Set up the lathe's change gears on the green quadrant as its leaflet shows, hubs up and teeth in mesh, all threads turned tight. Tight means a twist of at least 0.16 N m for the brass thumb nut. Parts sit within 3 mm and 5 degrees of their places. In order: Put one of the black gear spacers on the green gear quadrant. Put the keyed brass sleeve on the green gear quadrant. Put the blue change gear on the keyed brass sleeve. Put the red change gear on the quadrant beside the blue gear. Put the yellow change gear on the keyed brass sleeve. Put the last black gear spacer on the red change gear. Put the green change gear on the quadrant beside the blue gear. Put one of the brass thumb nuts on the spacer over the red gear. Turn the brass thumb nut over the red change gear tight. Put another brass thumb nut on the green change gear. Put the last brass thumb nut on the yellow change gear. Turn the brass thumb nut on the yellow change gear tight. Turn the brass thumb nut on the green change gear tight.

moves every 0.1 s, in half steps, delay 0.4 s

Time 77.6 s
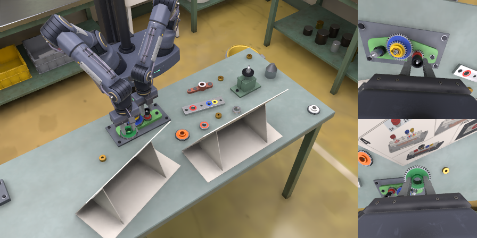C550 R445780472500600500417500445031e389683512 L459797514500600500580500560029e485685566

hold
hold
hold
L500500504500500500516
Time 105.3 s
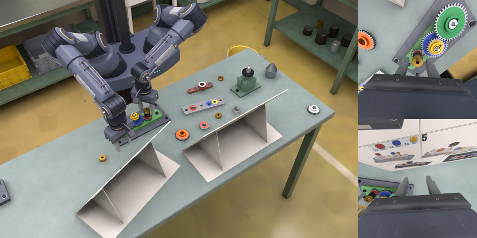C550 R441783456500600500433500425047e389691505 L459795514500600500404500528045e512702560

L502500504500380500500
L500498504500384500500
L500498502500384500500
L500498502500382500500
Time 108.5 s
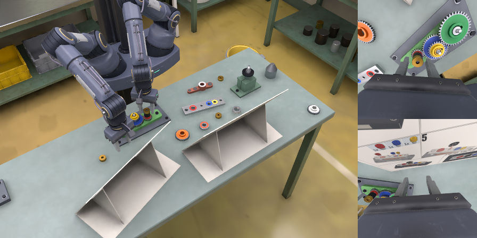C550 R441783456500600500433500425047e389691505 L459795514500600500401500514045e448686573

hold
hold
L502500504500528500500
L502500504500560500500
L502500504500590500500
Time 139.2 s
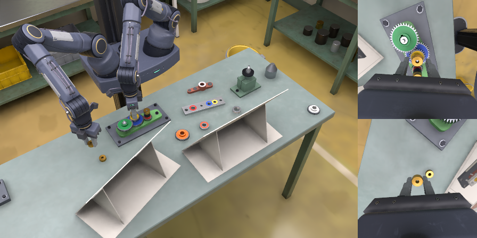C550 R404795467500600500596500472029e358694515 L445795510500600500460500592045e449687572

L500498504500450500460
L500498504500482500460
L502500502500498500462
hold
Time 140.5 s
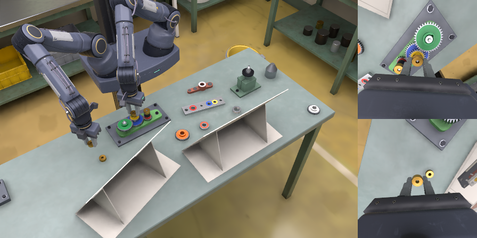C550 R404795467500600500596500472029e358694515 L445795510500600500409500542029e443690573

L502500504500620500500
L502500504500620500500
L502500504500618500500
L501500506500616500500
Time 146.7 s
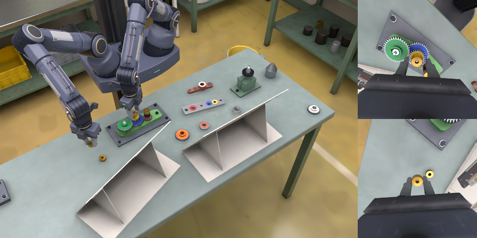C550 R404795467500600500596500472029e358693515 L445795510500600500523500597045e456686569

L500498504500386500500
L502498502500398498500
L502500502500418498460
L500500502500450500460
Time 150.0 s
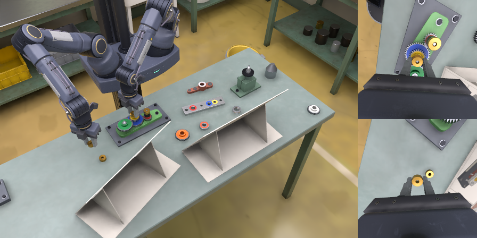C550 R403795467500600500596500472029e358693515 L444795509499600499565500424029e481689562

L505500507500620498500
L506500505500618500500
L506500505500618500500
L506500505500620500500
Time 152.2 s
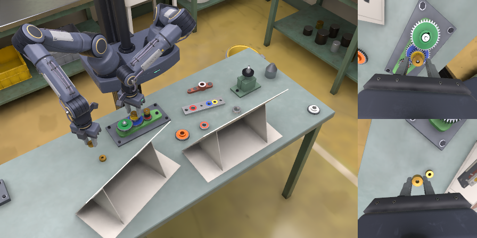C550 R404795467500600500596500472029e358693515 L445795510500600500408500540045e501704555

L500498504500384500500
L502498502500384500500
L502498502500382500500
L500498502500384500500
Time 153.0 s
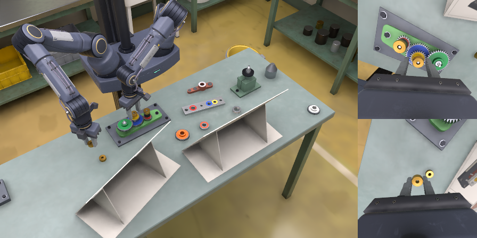C550 R404795467500600500596500472029e358693515 L445795510500600500461500408045e491695558

L502498502500382500500
L500498502500382500500
L500498504500384500500
L500498502500382500500
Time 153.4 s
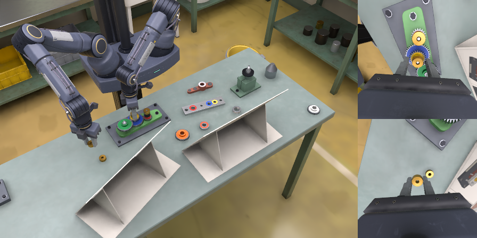C550 R404795467500600500596500472029e358693515 L445795510500600500543500410045e484691561

L502498502500382498500
L502498502500382498500
L500500504500382500500
L500500502498382500500
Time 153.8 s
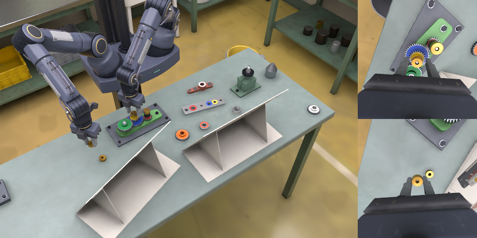C550 R404795467500600500596500472029e358693515 L445795510500600500597500474045e475687563

L502498502498384500500
L502498504500384500500
L502498504500382500500
L500500502500384500500
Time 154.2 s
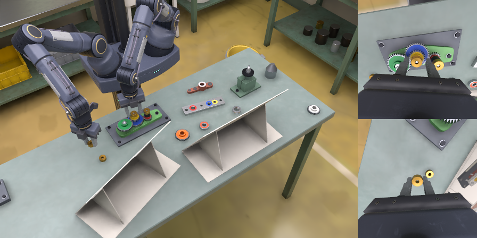C550 R404795467500600500596500472029e358693515 L445796510500600500583500556045e466686566

L500498502500382500500
L500498502500382500500
L502498504500386500500
L502500502500384500500
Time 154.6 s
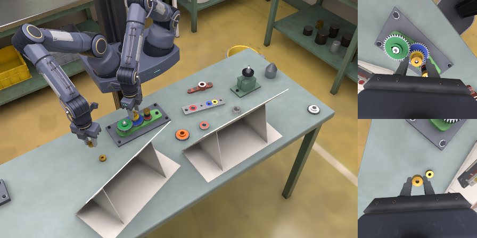C550 R404795467500600500596500472029e358693515 L445795510500600500513500599045e457686569

L502500502500386500500
L500498502500396498500
L500498504500416498460
L500498502498452500460
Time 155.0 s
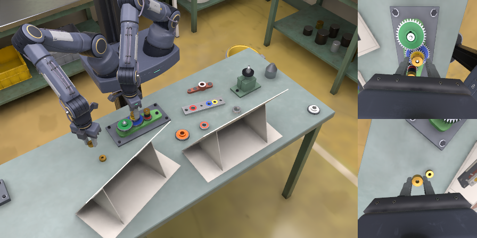C550 R404795467500600500596500472029e358693515 L445795510500600500434499575045e447688572

L502498502498482500460
hold
L502500504500500500468
hold
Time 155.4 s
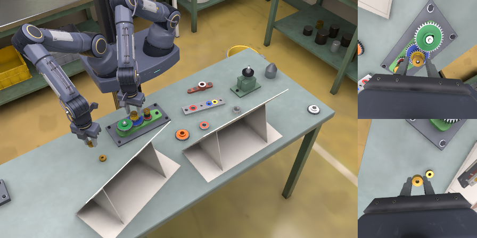C550 R404795467500600500596500472029e358693515 L445795510500600500403500524045e441691574

hold
hold
L504500502500530500500
L504500502500562498500
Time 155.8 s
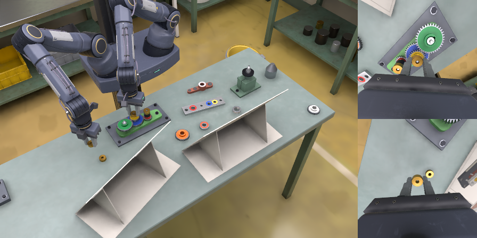C550 R404795467500600500596500472029e358693515 L445795510500600500403500523029e441691574

L504500504500590500500
L504500504500608500500
L504500504500618500500
L504500504500620500500
L504500504500620500500
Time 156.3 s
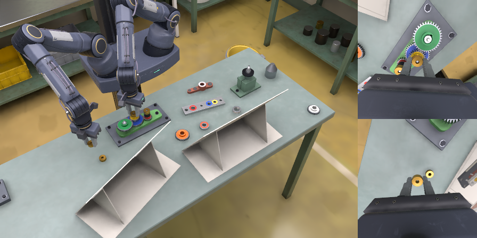C550 R404795467500600500596500472029e358693515 L445795510500600500413500549029e445689573

L504500504500622500500
L504500504500618500500
L504500504500620500500
L503500506500620500500
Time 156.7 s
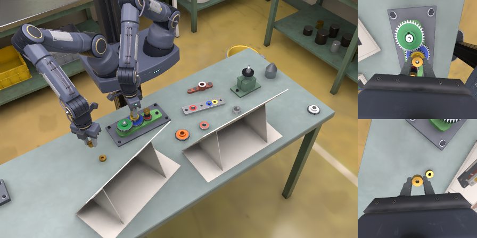C550 R404795467500600500596500472029e358693515 L445795510500600500478500598029e454686570

L503500506500622500500
L503500506500620500500
L503500506500620500500
L503500506500618500500
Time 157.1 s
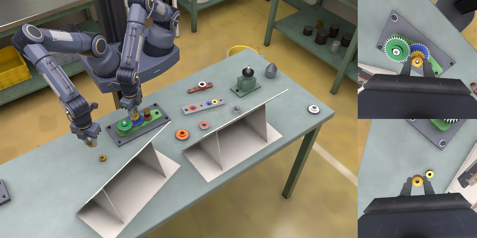C550 R404795467500600500596500472029e358693515 L445795510500600500559500581029e464686567

L503500506500618500500
L503500506500622500500
L505500507500618500500
L505500507502620500500
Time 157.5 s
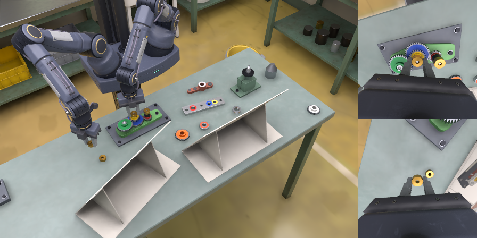C550 R404795467500600500596500472029e358693515 L445795509500600500600500508029e472687564

L505500507502618498500
L505500507500620498500
L505500507500620498500
L505500507500618498500
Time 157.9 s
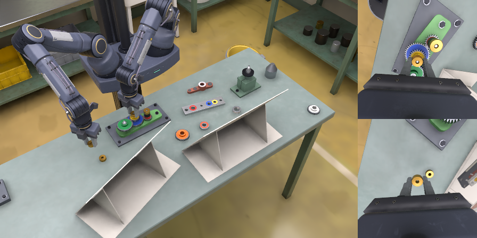C550 R404795467500600500596500472029e358693515 L444795509499600499571500429029e481690561

L506500505500620498500
L506500505500622500500
L506500505500618500500
L506500505500620500500
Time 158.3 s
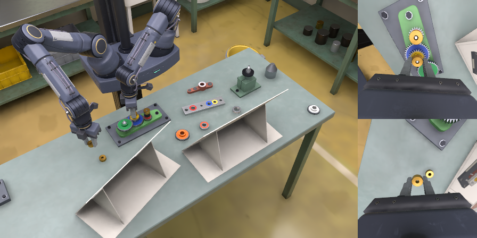C550 R404795467500600500596500472029e358693515 L444795510500600500494500400029e489694559

L506500505500620500500
L506500505500622500500
L506500505498620498500
L506500505498608500500
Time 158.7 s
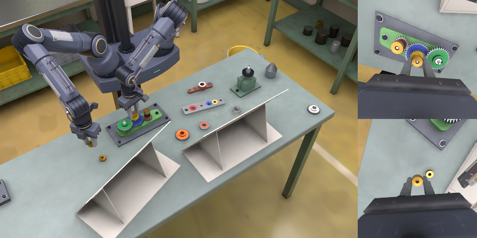C550 R404795467500600500596500472029e358693515 L444795510500600500421500439029e495699557

L504500504500590500500
L504500502500554500500
hold
hold
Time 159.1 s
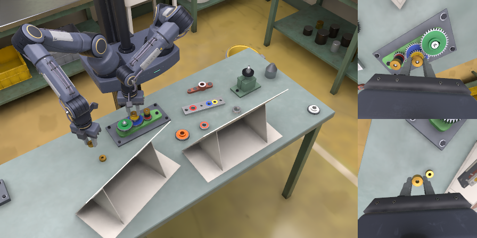C550 R404795467500600500596500472029e358693515 L445796510500600500402500519030e500703555

L502500502500502498500
hold
hold
L502500502500500500516
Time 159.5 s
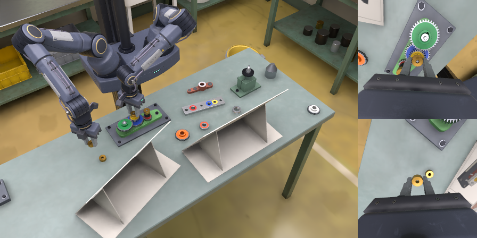C550 R404795467500600500596500472029e358693515 L445796510499600500412500548029e502705555

hold
hold
hold
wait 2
L500494504
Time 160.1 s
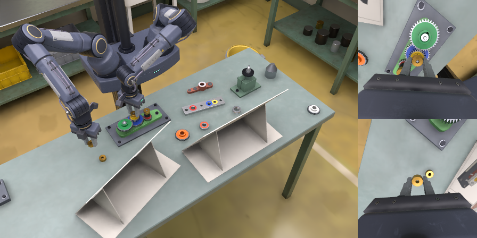C550 R404795467500600500596500472029e358693515 L445796510500600500413500548029e501705554

L502480504
R502496504500498500500 L508464505498496500500e511486511
R503484506500492500500 L533456513498486500500
R507470511500482500500 L560456522500474500500
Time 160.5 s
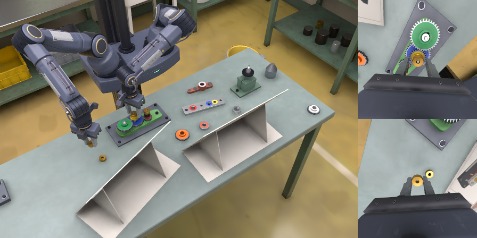C550 R404795467500600500596500472029e358693515 L445796510500600501413500548045e501705554

R523460527500468500500 L589464533500464500500
R542462544500458500500e503484512 L609476539500460500500
R560472562500450500500e507486507 L616486542500458500500
R569482573500442500500e514490499 L616490542502458500500
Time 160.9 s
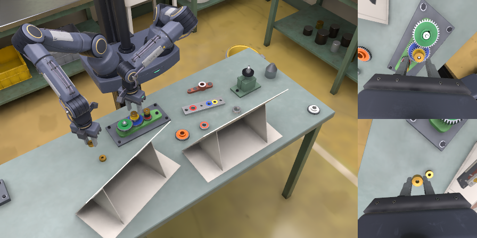C550 R404793467500600500597500476029e358692516 L449789511500600500410500543045e507700559

R574490578500438500500e521496492 L605492539502462500500
R574496578500440500500e524502484 L591494535500468500500
R571500574500444500500 L572494527500474498500
R562502567500450498500 L548496519500482498500
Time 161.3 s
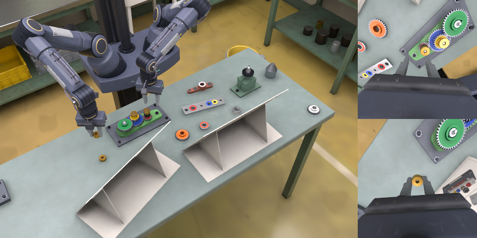C550 R414787477500600500600500508029e360688518 L472784519500600500401500514045e522692573

R549506553500458498500 L525498511500490500500
R534510538500470500500
R520516522500484500500
R507520509
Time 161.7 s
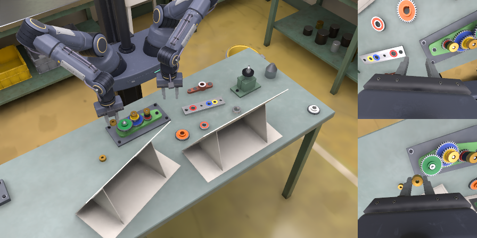C550 R429786492500600500588500548029e365689514 L489783525500600500400500493045e528688583

R500514502
R500506502
hold
hold
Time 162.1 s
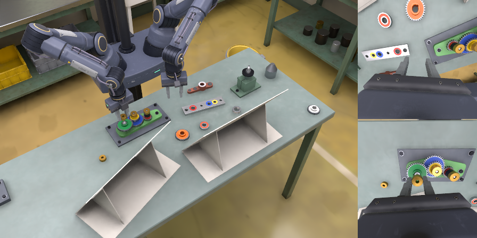C550 R435789499500600500577500564029e368692511 L491783525500600500401500490045e529688584

hold
R500502502
R498506500
R498508502
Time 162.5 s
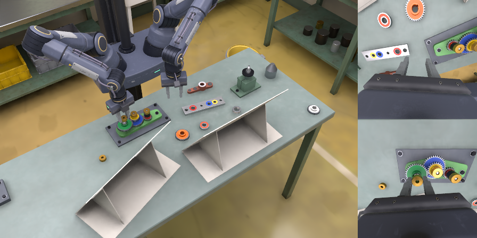C550 R435791499500600500577500563029e369692510 L491783525500600500401500490045e529688584

R500506502
R500506502
R500508502
R500506502
R502504502500498500500
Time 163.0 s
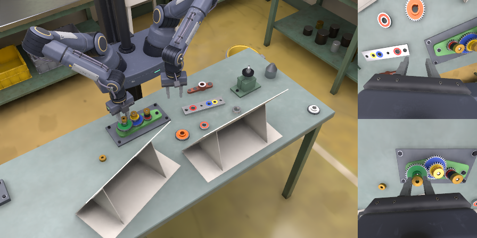C550 R435792498500600500577500563029e369693509 L491783525500600500401500490045e529688584

hold
hold
hold
R502500502500530500500
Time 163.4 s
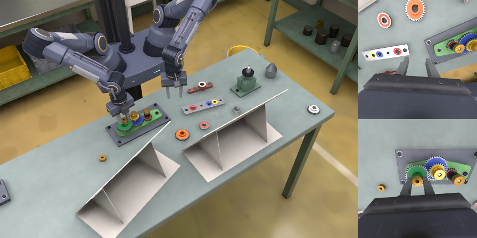C550 R435794498500600500577500563029e369694508 L491783525500600500401500490045e529688584

R502500502500560500500e508494501
R502502502500590500500
R502502502498606500500
R502502502498618500500
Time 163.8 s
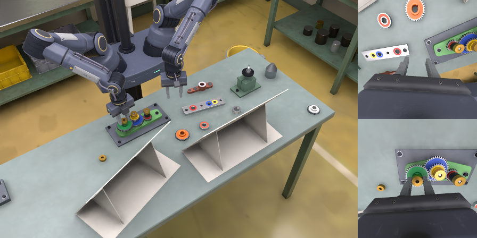C550 R435795498500600500578500563029e370694508 L491783525500600500401500490045e529688584

R502502502500618500500e519482510
R502502502500620500500
R502502502500618500500
R502502502500618500500
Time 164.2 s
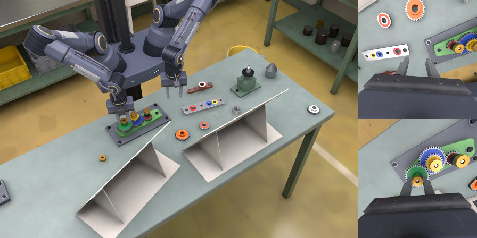C550 R435795498500600500600500501029e373689510 L491783525500600500401500490045e529688584

R502502502500620500500e519484508
R502502502500622500500
R502502502500620500500
R502502502500618500500
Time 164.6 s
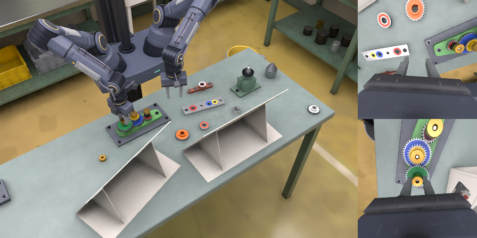C550 R435795498500600500567500426029e377685513 L491783525500600500401500490045e529688584

R502502502500620500500e521488508
R502502502500620500500
R502502502500618500500 L500498502
R502502502500618500500
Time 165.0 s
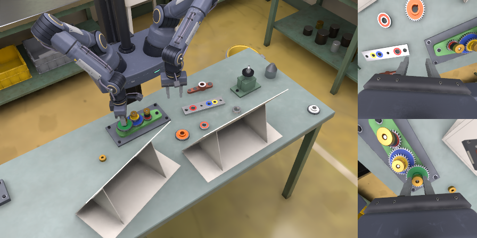C550 R435795498500600500488500401029e382681516 L491783525500600500401500490045e529688584

R502502502500620500500e521490508
R502502502500620500500
R502502502500618500500
R502502502500618500500
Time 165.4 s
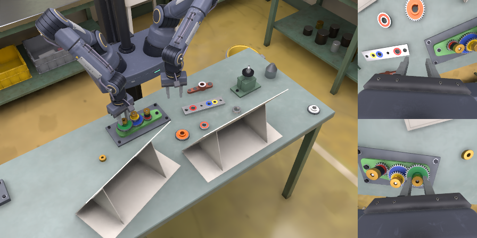C550 R435795498500600500417500444029e386678518 L491783525500600500401500490045e529688584

R502502502500620500500
R502502502500620500500e523492508
R502502502500618500500
R502502502500620500500
